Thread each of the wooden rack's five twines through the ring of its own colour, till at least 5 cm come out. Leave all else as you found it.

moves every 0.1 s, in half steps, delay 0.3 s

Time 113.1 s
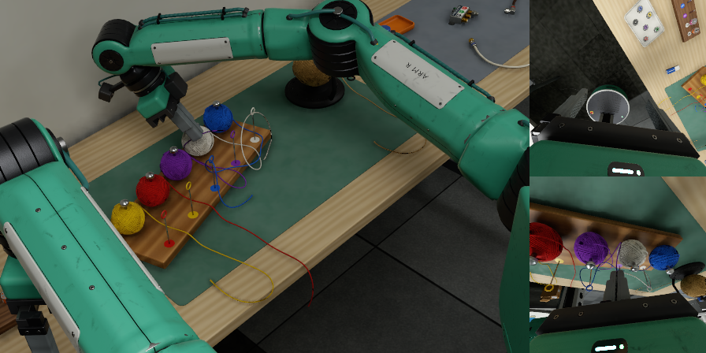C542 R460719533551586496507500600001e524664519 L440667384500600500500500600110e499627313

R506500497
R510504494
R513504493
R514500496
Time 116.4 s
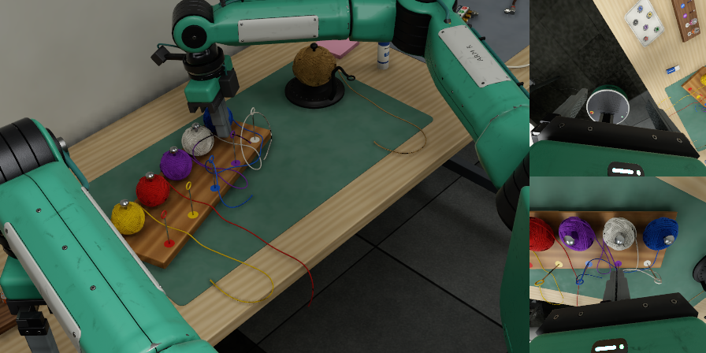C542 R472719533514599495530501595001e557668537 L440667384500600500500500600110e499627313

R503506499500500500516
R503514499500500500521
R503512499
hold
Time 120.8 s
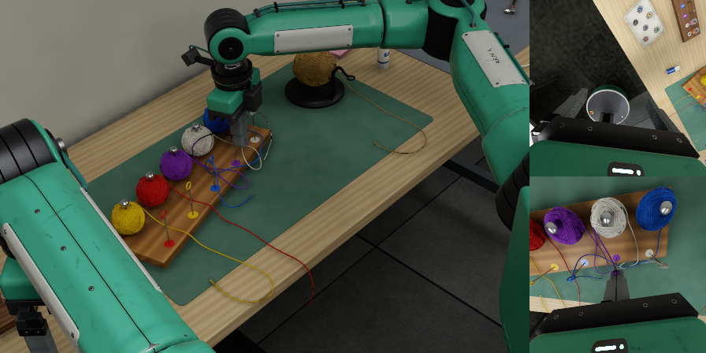C542 R479723530502600498544501590000e570674541 L440667384500600500500500600110e499627313

hold
hold
hold
hold
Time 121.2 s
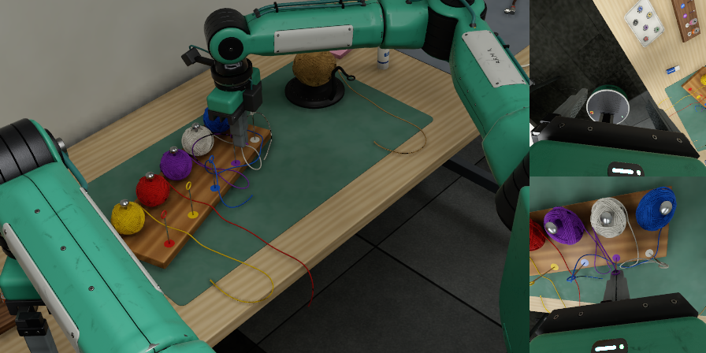C542 R479723530502600498544501590000e570674541 L440667384500600500500500600110e499627313

hold
hold
hold
hold
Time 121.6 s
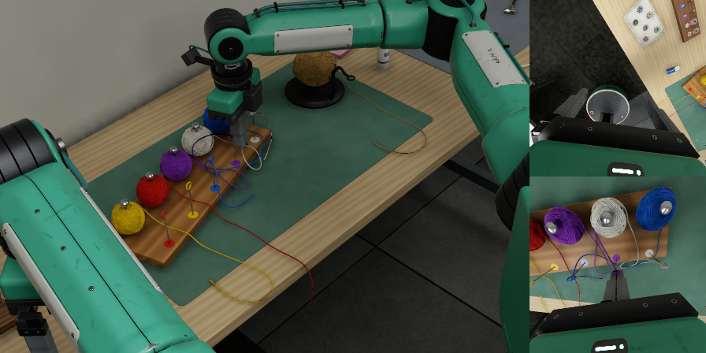C542 R479723530502600498544501590000e570674541 L440667384500600500500500600110e499627313

hold
hold
hold
hold
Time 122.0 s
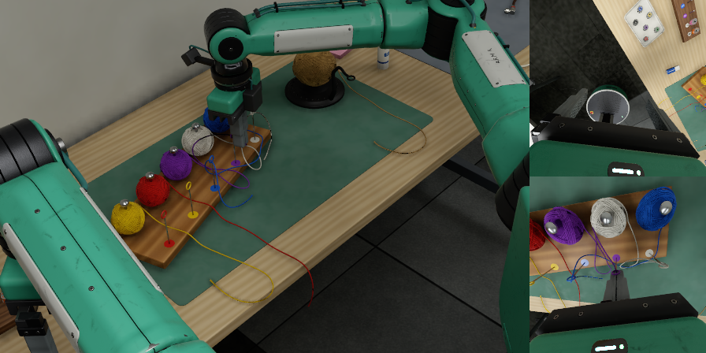C542 R479723530502600498544501590000e570674541 L440667384500600500500500600110e499627313

hold
R519506490
R538518480502500501500
R550526475501502503500
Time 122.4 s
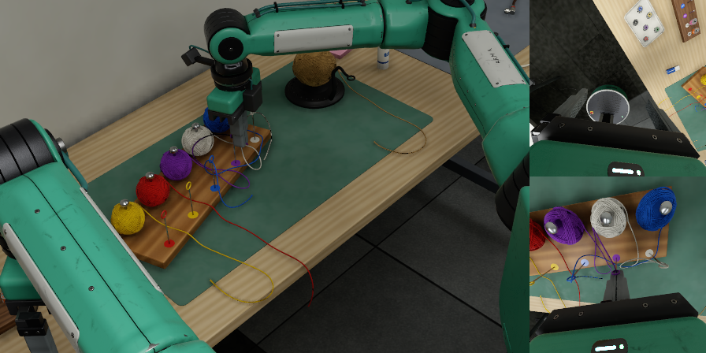C542 R479723530502600498544501590000e570674541 L440667384500600500500500600110e499627313

R552528472
R553530470501502503500
R553530470502502501500
R547526476500502500500
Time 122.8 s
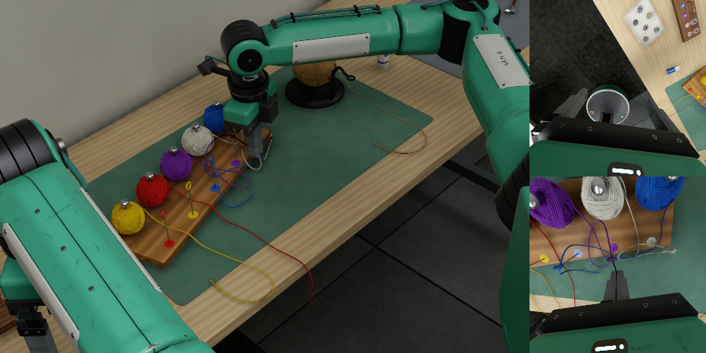C542 R488728526500600499545501589000e579678542 L440667384500600500500500600110e499627313

R538520480500502500500
R523512487
hold
hold
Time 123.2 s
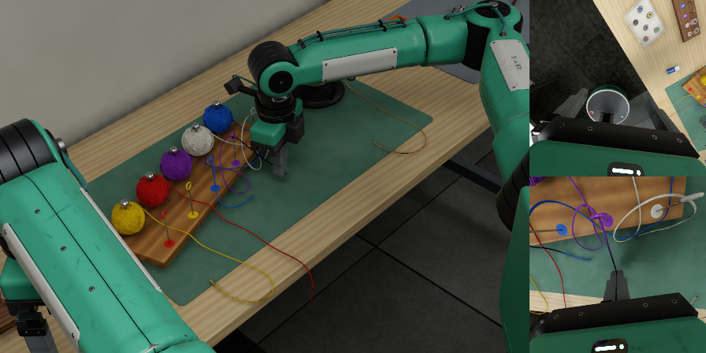C542 R497734521500600500546500589000e586681542 L440667384500600500500500600110e499627313

hold
hold
R504496497
hold
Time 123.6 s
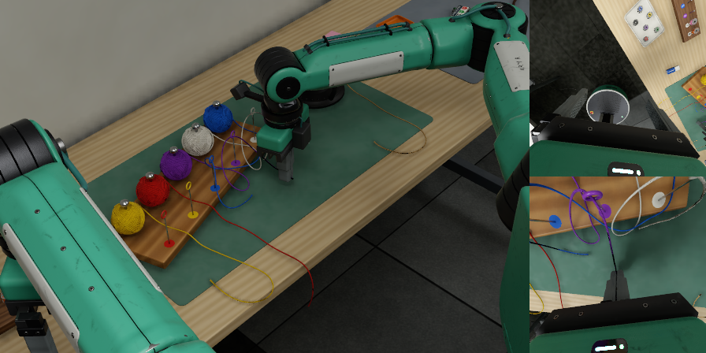C542 R498735520500600500546500589000e589682542 L440667384500600500500500600110e499627314

R501496498500500500517
hold
R501498498
hold
R506496497
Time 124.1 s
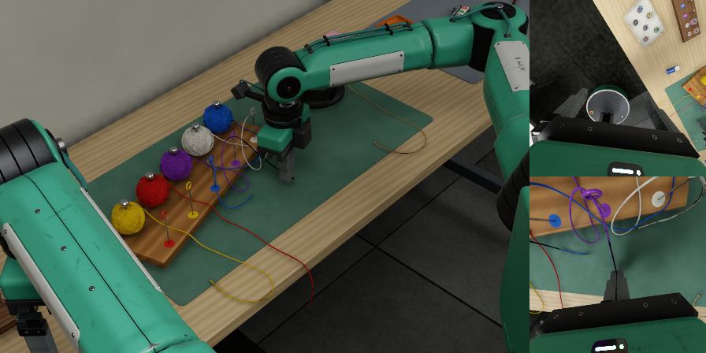C542 R498735520500600500546500589017e589682542 L440667384500600500500500600110e499627314

R513492493e508510498
R516490491
R510492494
hold
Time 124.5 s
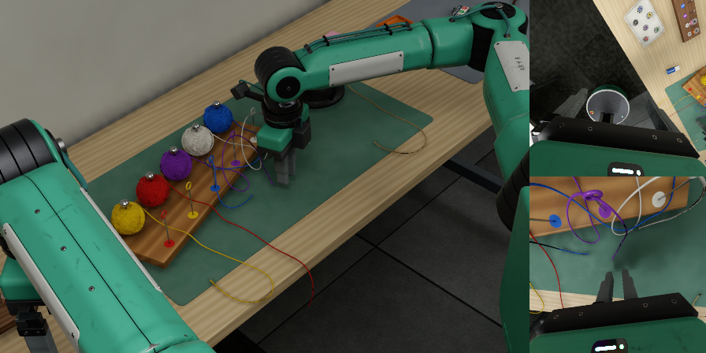C542 R499735520500600500546500589017e590683542 L440667384500600500500500600110e499627314

hold
hold
hold
hold
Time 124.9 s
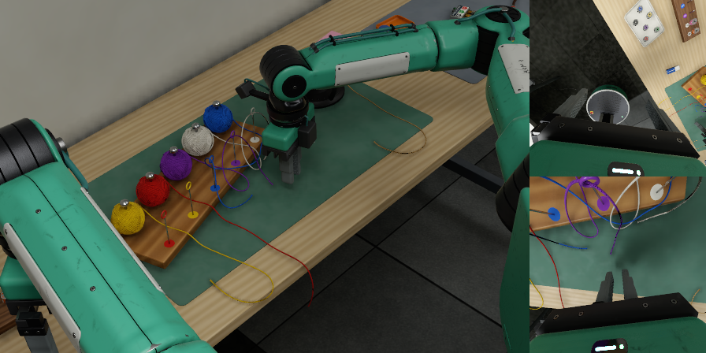C542 R500734519500600500546500589017e591683542 L440667384500600500500500600110e499628314

R504494497 L504496497
R504486497e498490499 L502488496e497492505
R501474498e497476501 L502476496e497478505
R501462498e497464501 L504462497e497466505
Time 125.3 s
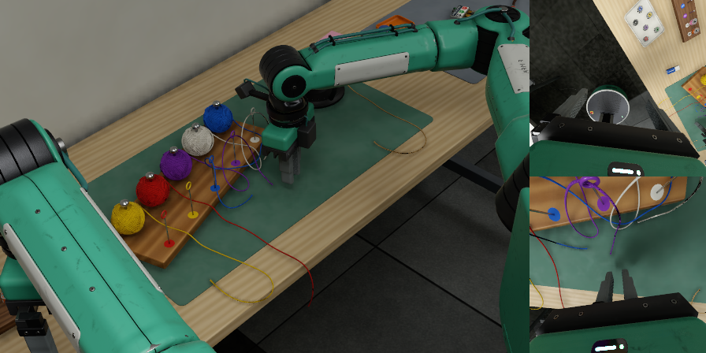C542 R500734519500600500546500589017e591683542 L440667384500600500500500600110e499628314

R503452499e497458501 L504452497e498460508
R503446499e497454501 L503446499e500458509
R501450498e496454500 L503450499e498460508
R501452498e496454500 L502452496e499460506
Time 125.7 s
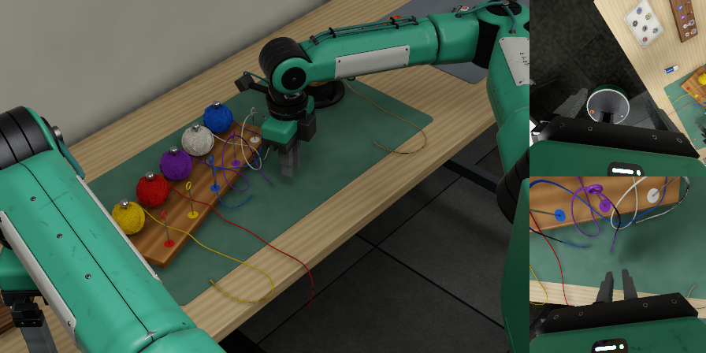C542 R501728519500600500546500589017e591677542 L440661384500600500500500600110e499620314

R501458498e497456501 L502460496e497462505
R502456496e497456501 L502456496e499460506
R502454496e497458501 L504456497e499460506
R503456499e497458501 L504456497e499462506
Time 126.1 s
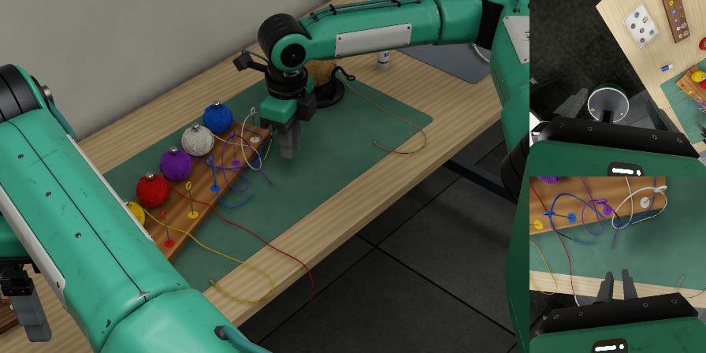C542 R501719519500600500546500589017e591670542 L440652384500600500500500600110e499613314

R503462499e497458501 L504462497e497466505
R501460498e497460501 L502460496e497466505
R501458498e496460500 L501460498e497464505
R501456498e497456501 L503458499e497460505
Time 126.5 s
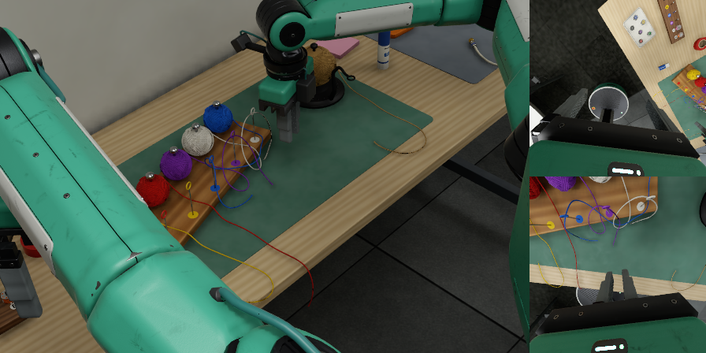C542 R501710519500600500546500589017e591661542 L440643384500600500500500600110e499604314

R504460497e497452501 L504462497e498460504
R504468497e497454501 L504468497e496464503
R502480496e497472501 L502480496e496480503
R501490498
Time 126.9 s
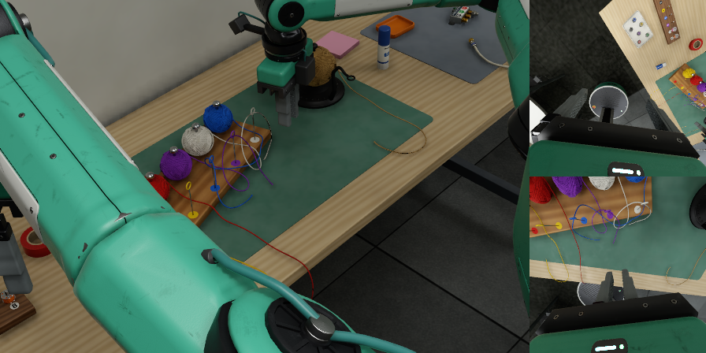C542 R500701519500600500546500589017e591653542 L440634385500600500500500600110e499596314

hold
hold
hold
hold
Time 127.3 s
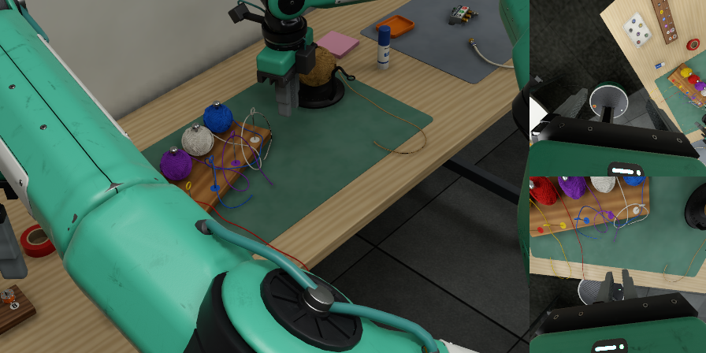C542 R501697519500600500546500589017e591647542 L440630384500600500500500600110e499590313

hold
hold
Re496488503
hold
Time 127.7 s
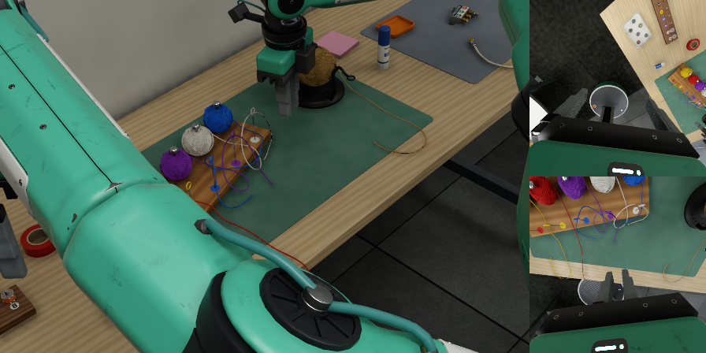C542 R501697519500600500546500589017e591647542 L440630384500600500500500600110e499590314

Re497484501 Le499502506
L504498497
R502498496e496486500 Le500502509
Re495488502
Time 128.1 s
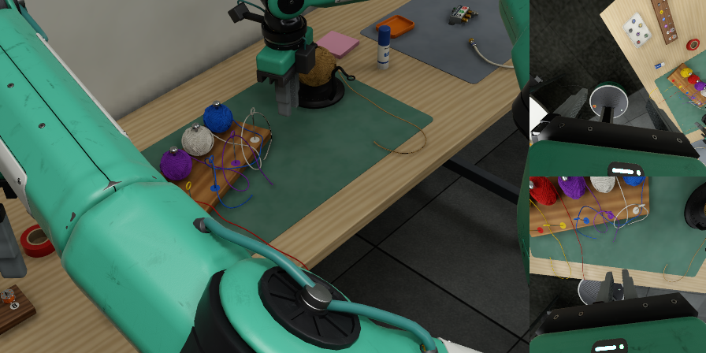C542 R501697519500600500546500589017e591646542 L440630384500600500500500600110e499590313

hold
Re497490501 Le499502506
hold
Re496488500 Le499504506
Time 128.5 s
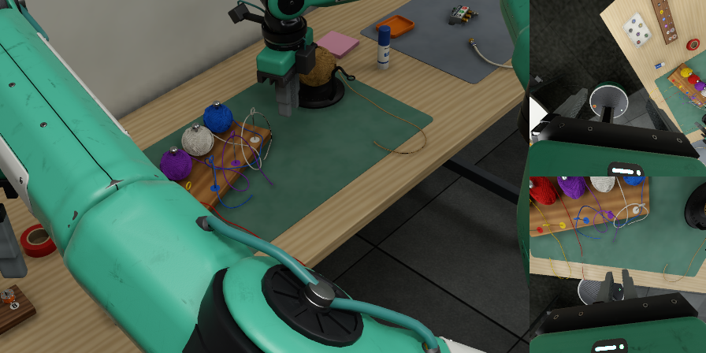C542 R501697519500600500546500589017e591643542 L440630384500600500500500600110e499590314

R501498498
hold
R501496498e497490501 Le497504505
Re496486498
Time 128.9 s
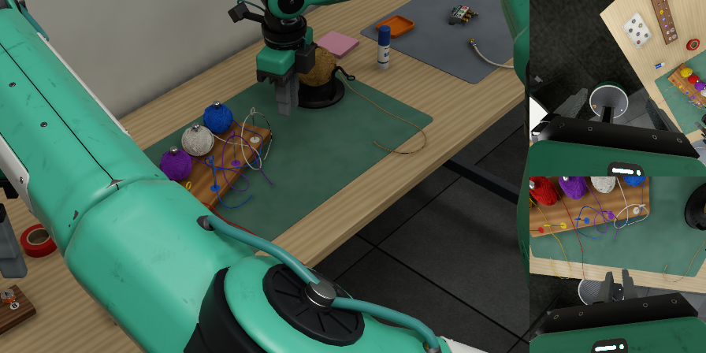C542 R501697519500600500546500589017e591640542 L440630384500600500500500600110e499590314

hold
Re498488499
Re498484499
Re498482499
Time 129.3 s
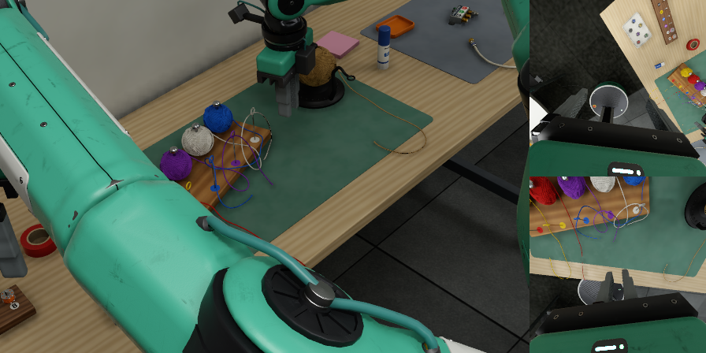C542 R501697519500600500546500589017e591639542 L440630384500600500500500600110e499590314

Re498482499
Re498482499
Re498482499
Re498482499
Re498482499
R504498497e494432494 Le499502506
Re492418493
R502498496500500500500e484414491
Re478418490
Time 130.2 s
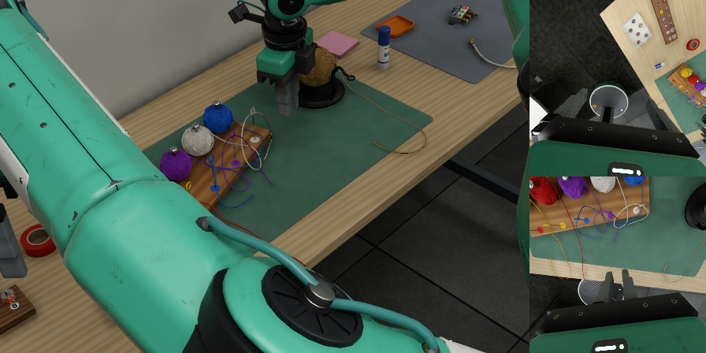C542 R500697519500600500546500589017e591638542 L440630384500600500500500600110e499590314

Re478424490
Re479430488
Re480438487
R504506484500502500523e484464491
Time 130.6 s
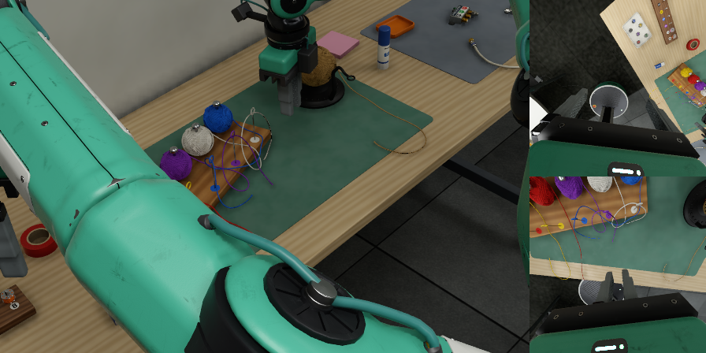C542 R501697520500600500547500588017e591629541 L440630384500600500500500600110e499590314

R509516464499508502500
R509530441499512502500
R510540423502514501500
R512546415502516501500
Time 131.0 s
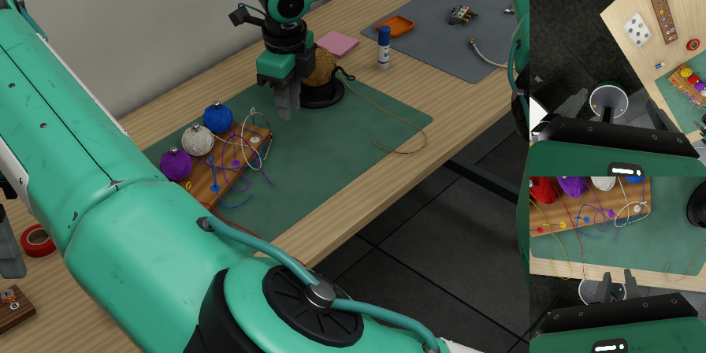C542 R501698517500600500547500588036e587615538 L440630384500600500500500600110e499590314

R511544417502516501500
R512542420501516503500
R512544420501516503500e487702495 L504498497
R511544417501516503500e476694478
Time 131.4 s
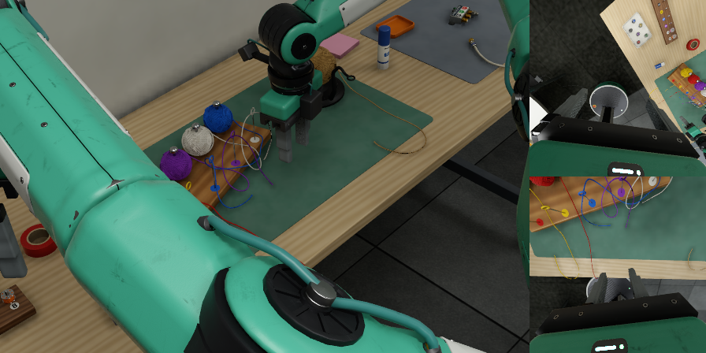C542 R502707501499600501557500582040e583625540 L440630384500600500500500600110e499590314

R509544414501516503500e465660465
R509548416504516505500e464624462
R511560438512510511500
R513574464522506521500
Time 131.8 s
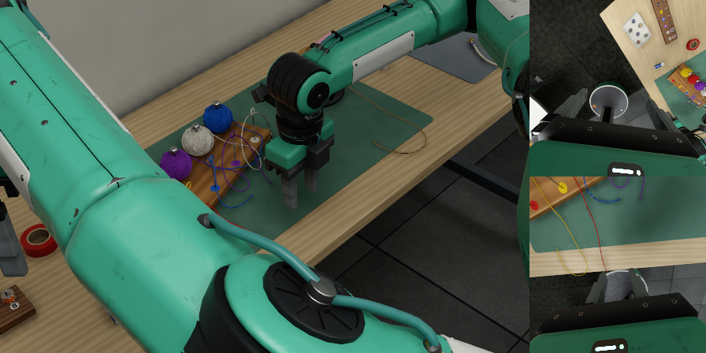C542 R504718481498600502568500574040e578669538 L440630385500600500500500600110e499590314

R516578484534502534500
R518578487541500541500
R520568488544500545500
R520558488546500546500
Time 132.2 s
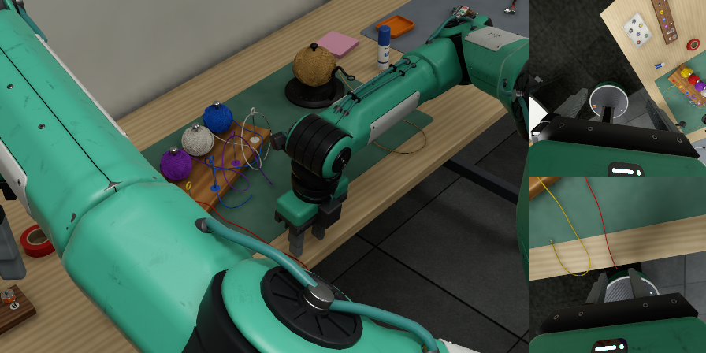C542 R506732472487598514572500570040e576682533 L440630384500600500500500600110e499590314

R516548491549498548500
R512540491550498550500
R507530492552500551500
R502522492554500552500e521568441
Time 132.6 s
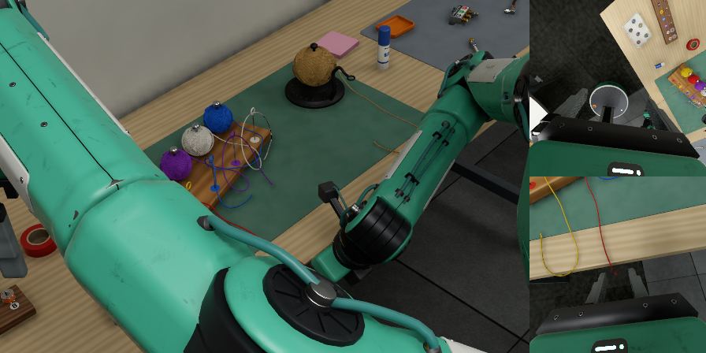C542 R509746470458580544572500569040e581696526 L440630384500600500500500600110e499590314

R499518490554500552500e540570431
R501516487552500551500e556570423
R504510489541498538500e544550440
R506502494520498518500e520520472
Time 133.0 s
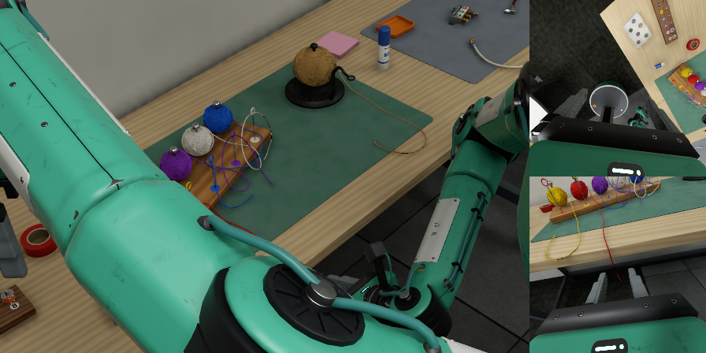C542 R510752468435538566572500570040e586711514 L440630384500600500500500600110e499590314

hold
hold
R500498500
hold
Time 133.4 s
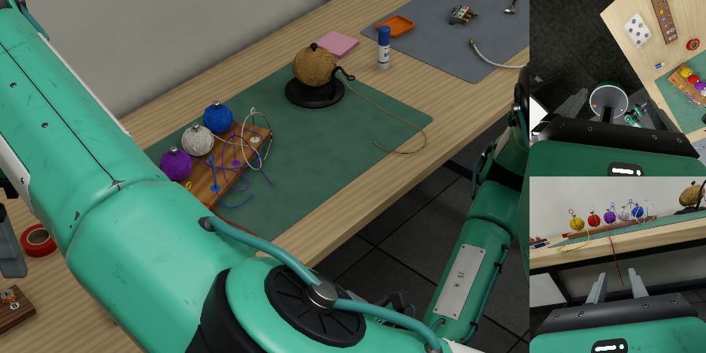C542 R510754467430507571571500570040e594721503 L440630384500600500500500600110e499590314

hold
R498498499
hold
hold
R500498500502500501486
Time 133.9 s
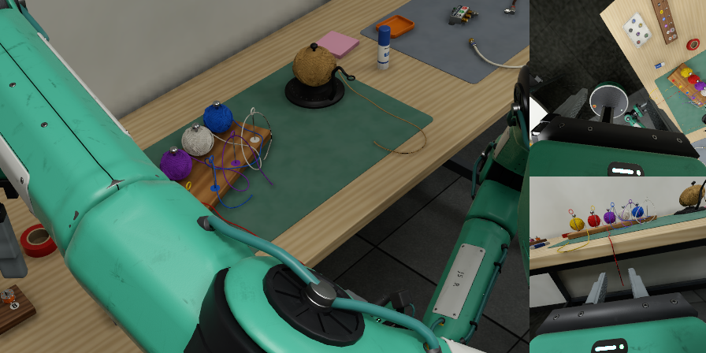C542 R510754467430507571571500570040e594721503 L440630384500600500500500600110e499590314

R494498511509500509500e507506492
R487498520515500515500e515510485
R484500521516500516500e520512481
R486500517515500515500e516512479
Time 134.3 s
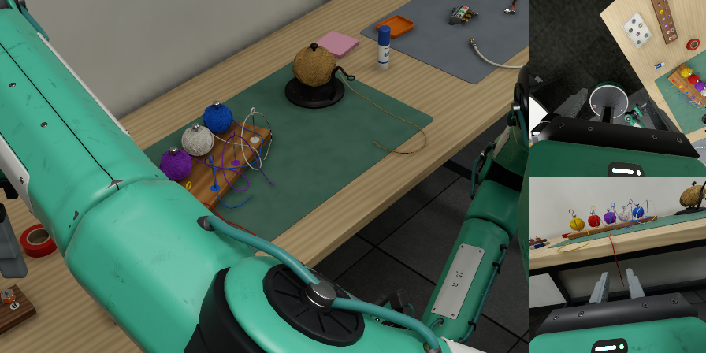C542 R510754467430506571571500570026e594721503 L440630384500600500500500600110e499590314

R494500511510500510500e509508487
hold
hold
R501496498500500500482
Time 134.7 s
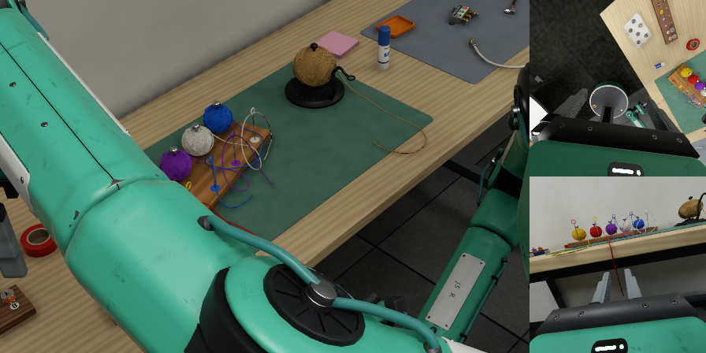C542 R506755472431490571572500570026e598723499 L440630384500600500500500600110e499590314

hold
R501498498
hold
hold
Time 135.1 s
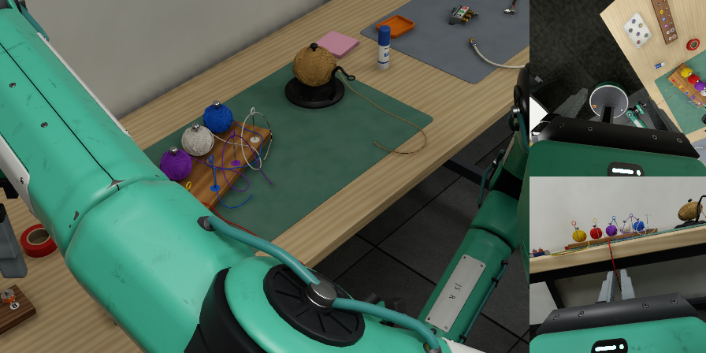C542 R506755472431489571572500570006e598724499 L440630384500600500500500600110e499590314

hold
R501498498500500500497
hold
hold
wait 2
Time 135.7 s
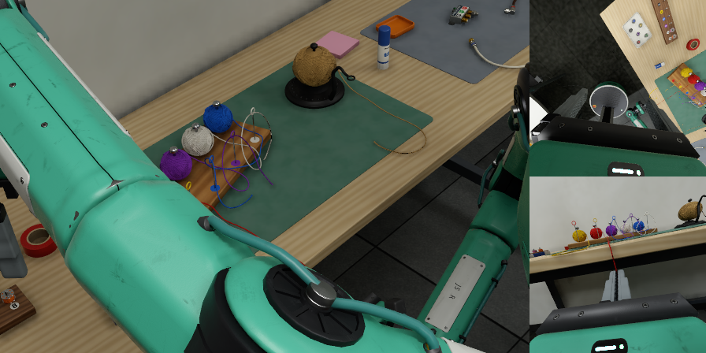C542 R506755472431489571572500570001e598724499 L440630384500600500500500600110e499590314

hold
R505490498477500476500
R509482496454500454500
R511478492443500446500e516466538
R512480491444500444500e500470537
R513478489444500444500e491474534
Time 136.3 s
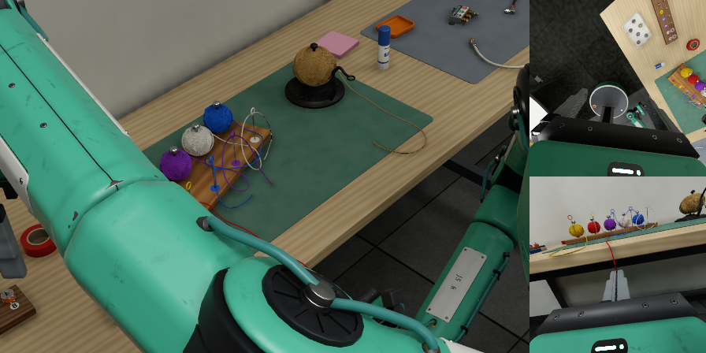C542 R507754472430505572572500570001e599723500 L440630384500600500500500600110e499590314

R511474488444500444500e487482525
R498460495446500448500e476492514
R487448502450500450500
R479442505450500450500
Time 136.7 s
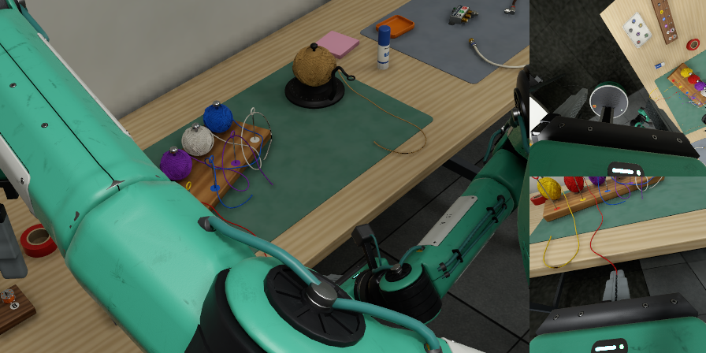C542 R509749470444560558572500570001e601716508 L440630384500600500500500600110e499590314

R472440505452500451500
R455446512466496463500e406480522
R437454520480492478500e401440551
R421460527490490485500e401420560
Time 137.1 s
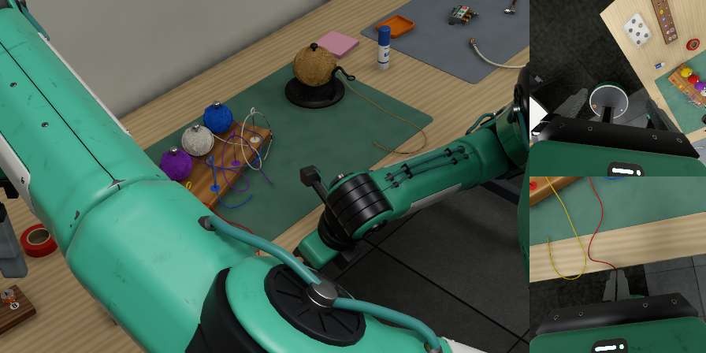C542 R506738471473592528571500570001e593715511 L440630384500600500500500600110e499590314

R413460530491488488500e404420550
R410458531491488488500e409422537
R408456530491488488500e413424525
R408456531490488490500e417428514
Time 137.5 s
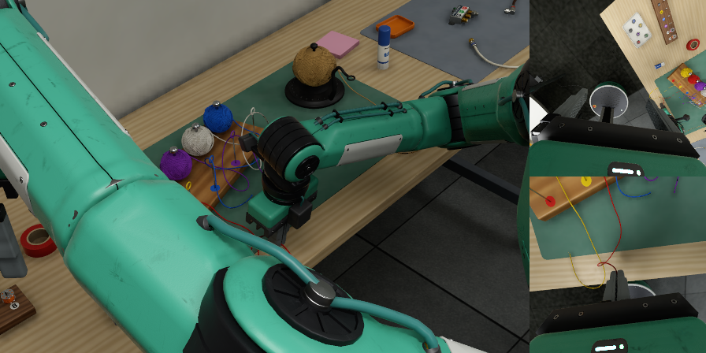C542 R491729476488598513567499575001e573705519 L440630384500600500500500600110e499590314

R409458532490488490500e421440502
R412466532490488492500e428452495
R416474532494492494500e433472481
R414486537496496498500e436488472
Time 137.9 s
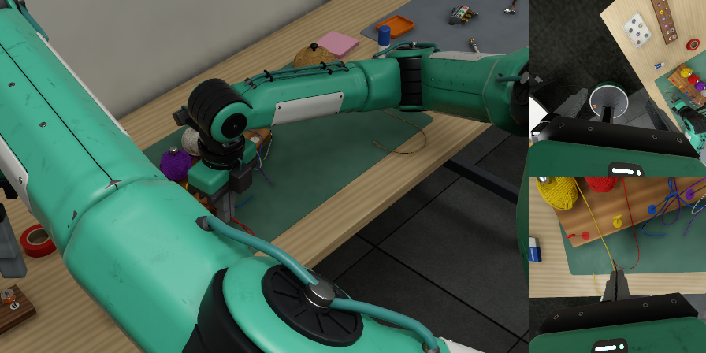C542 R471720483496600505559499580001e554689525 L440630384500600500500500600110e499590314

R408498543
R404504546
R404504546
R413504541
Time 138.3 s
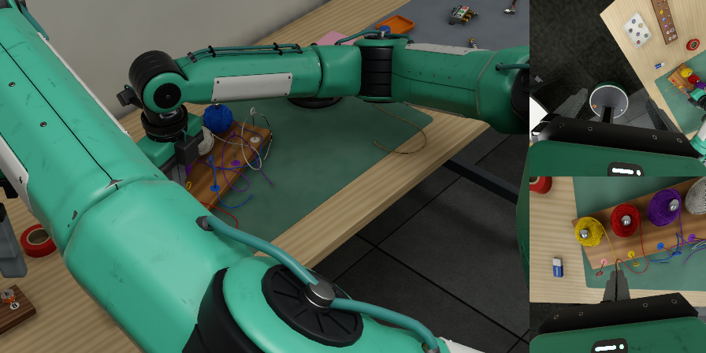C542 R452715491500600499555501584001e540681522 L440630384500600500500500600110e499590314

R425504537
R446502527502502501500
R468502517499504497500
R501500498492512486500
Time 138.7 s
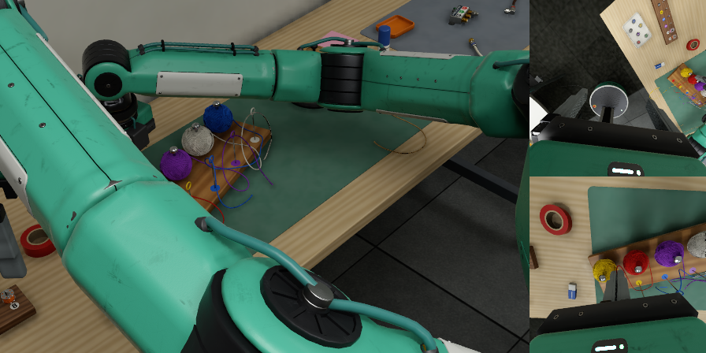C542 R432716501500600499555501584001e526679513 L440630384500600500500500600110e499590314

R534498480479524475500
R558498470473532467500
R563500464470534463500e498498499
R543506464478524474500e498490504
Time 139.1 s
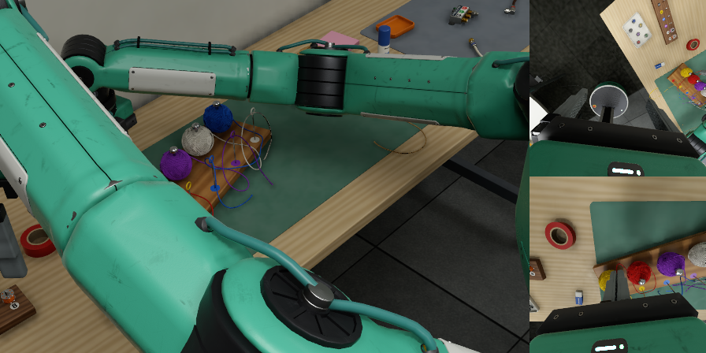C542 R428717503507600493560501580001e517676507 L440630384500600500500500600110e499590314

R520512468489512487500e496492500
R508510477496504495500e493496496
R503502490
hold
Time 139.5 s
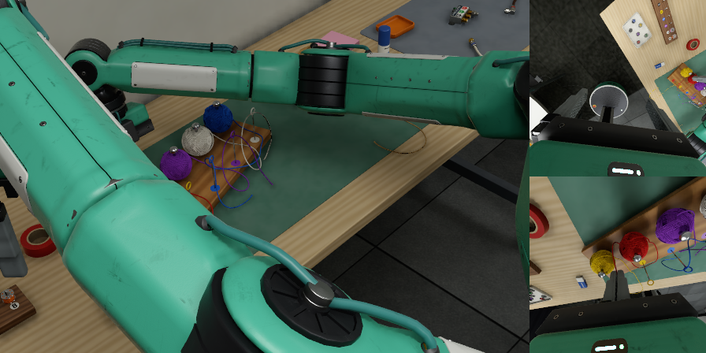C542 R438718496524593472575501566001e518676507 L440630385500600500500500600110e499589314

hold
hold
hold
R504498497
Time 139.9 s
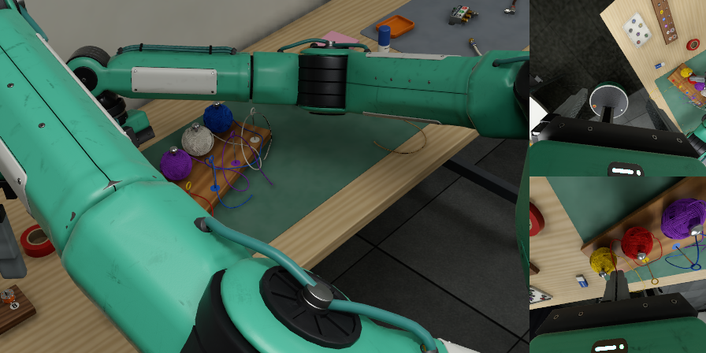C542 R438719494525592471576500565001e518676508 L440630384500600500500500600110e499590313

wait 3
R504496493505500503500
R506494489510500508500
R506494489512500511500
R508496490510500510500
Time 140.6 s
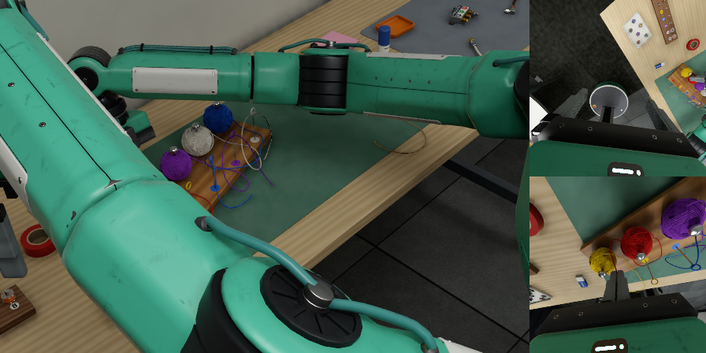C542 R438719494524593472576500565001e519676508 L440630384500600500500500600110e499590314

R512498491506500506500
R516498488
R516502484502496501500
R518506480502492501500
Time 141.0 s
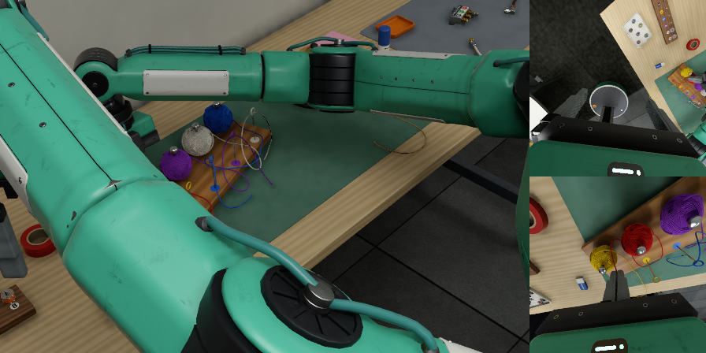C542 R439719492518596479576500565001e522677511 L440630384500600500500500600110e499590313

R520504477503486504500
R521502475504480505500
R521500475505474507500
R521496475505474507500
